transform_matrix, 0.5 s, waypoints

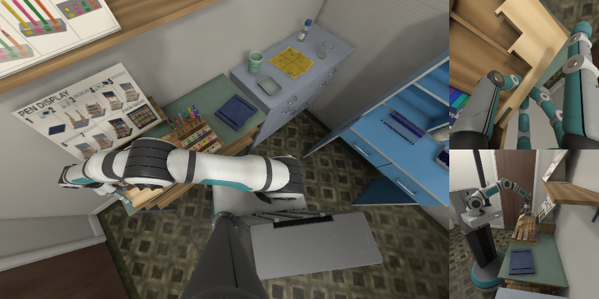R 154 687 935, 0 1 -100, -24 97 1, 20, tips 0 -20 147, 101 -33 139, 8 12 147, -11 15 146, -105 -34 137. Base. Camera -4 185 1705, 36 -4 -93, -11 -99 0
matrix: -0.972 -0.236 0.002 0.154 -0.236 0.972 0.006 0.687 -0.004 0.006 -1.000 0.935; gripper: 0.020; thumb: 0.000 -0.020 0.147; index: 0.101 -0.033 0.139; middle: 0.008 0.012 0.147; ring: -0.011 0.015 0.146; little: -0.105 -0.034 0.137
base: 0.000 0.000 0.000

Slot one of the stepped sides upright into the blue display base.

matrix: -0.967 -0.236 -0.093 0.107 -0.231 0.971 -0.058 0.659 0.104 -0.034 -0.994 0.971; gripper: 0.004; thumb: 0.000 -0.015 0.144; index: 0.104 -0.034 0.137; middle: 0.008 0.007 0.145; ring: -0.010 0.014 0.145; little: -0.105 -0.034 0.136
